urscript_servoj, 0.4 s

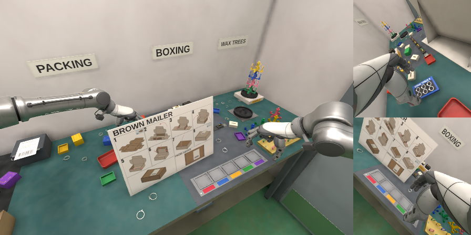R joints 54 77 -58 127 74 -48 17, 581 -238 992, 1 1 -100, 66 75 2, 75, tips 11 5 134, 25 97 136, 7 97 135, -11 43 71. L joints 66 70 -75 93 108 -41 -29, 693 323 923, 1 -2 -100, -57 82 -2, 76, tips 11 -5 134, 25 -96 136, 7 -97 135, -11 -44 71. Torso joints 733. Base. Head 9 37. Camera 143 13 1445, 79 12 -60, 15 -99 0
servoj([0.9452, 1.3522, -1.0164, 2.2155, 1.2906, -0.8336, 0.2928]) # right
rq_move(70) # right
set_thumb([0.011, 0.005, 0.134]) # right
set_index([0.025, 0.097, 0.136]) # right
set_middle([0.007, 0.097, 0.135]) # right
set_ring([-0.011, 0.043, 0.071]) # right
servoj([1.1559, 1.2201, -1.3063, 1.6154, 1.8818, -0.7088, -0.5102]) # left
rq_move(69) # left
set_thumb([0.011, -0.005, 0.134]) # left
set_index([0.025, -0.096, 0.136]) # left
set_middle([0.007, -0.097, 0.135]) # left
set_ring([-0.011, -0.044, 0.071]) # left
set_torso([0.733])
set_base([0.000, 0.000, 0.0000])
set_head([0.1489, 0.6447])

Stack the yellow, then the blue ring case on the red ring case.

servoj([0.9445, 1.3535, -1.0158, 2.2170, 1.2904, -0.8329, 0.2933]) # right
set_thumb([0.011, 0.006, 0.134]) # right
set_index([0.025, 0.096, 0.135]) # right
set_middle([0.007, 0.096, 0.135]) # right
servoj([1.1225, 1.1696, -1.2881, 1.5649, 1.8970, -0.7186, -0.5969]) # left
set_index([0.025, -0.097, 0.136]) # left
set_ring([-0.011, -0.043, 0.071]) # left
set_base([0.000, 0.000, -0.0002])
set_head([0.1477, 0.6447])
